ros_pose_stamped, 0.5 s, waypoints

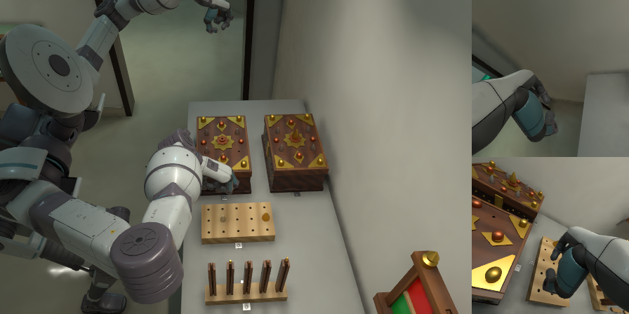R 597 -69 136, 1 0 -100, 98 -20 0, 11, tips 24 36 134, 26 80 135, 9 54 93. L 622 557 376, -1 0 -100, -77 -64 1, 10, tips 24 -37 133, 26 -79 135, 9 -54 93. Base. Camera 587 -807 1130, 6 66 -74, 100 -6 2
right_pose: {position: {x: 0.5971, y: -0.0692, z: 0.1356}, orientation: {x: 0.774, y: 0.633, z: 0.003, w: 0.000}}
right_gripper: {position: 0.0109}
right_thumb: {thumb_x: 0.0239, thumb_y: 0.0361, thumb_z: 0.1336}
right_index: {index_x: 0.0259, index_y: 0.0803, index_z: 0.1354}
right_middle: {middle_x: 0.0085, middle_y: 0.0545, middle_z: 0.0931}
left_pose: {position: {x: 0.6223, y: 0.5569, z: 0.3757}, orientation: {x: 0.906, y: -0.423, z: -0.002, w: 0.002}}
left_gripper: {position: 0.0096}
left_thumb: {thumb_x: 0.0240, thumb_y: -0.0366, thumb_z: 0.1330}
left_index: {index_x: 0.0264, index_y: -0.0792, index_z: 0.1350}
left_middle: {middle_x: 0.0088, middle_y: -0.0540, middle_z: 0.0930}
base: {forward: 0.0000, left: 0.0000, turn_left: 0.000}

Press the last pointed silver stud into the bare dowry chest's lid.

right_pose: {position: {x: 0.6101, y: -0.1331, z: 0.0733}, orientation: {x: 0.766, y: 0.643, z: 0.003, w: -0.001}}
right_gripper: {position: 0.0110}
right_thumb: {thumb_x: 0.0238, thumb_y: 0.0360, thumb_z: 0.1336}
right_index: {index_x: 0.0258, index_y: 0.0804, index_z: 0.1354}
right_middle: {middle_x: 0.0077, middle_y: 0.0544, middle_z: 0.0929}
left_pose: {position: {x: 0.6227, y: 0.5569, z: 0.3754}, orientation: {x: 0.906, y: -0.423, z: -0.003, w: 0.002}}
left_gripper: {position: 0.0103}
left_thumb: {thumb_x: 0.0241, thumb_y: -0.0358, thumb_z: 0.1332}
left_index: {index_x: 0.0260, index_y: -0.0792, index_z: 0.1350}
left_middle: {middle_x: 0.0088, middle_y: -0.0540, middle_z: 0.0933}
base: {forward: 0.0000, left: 0.0001, turn_left: 0.000}
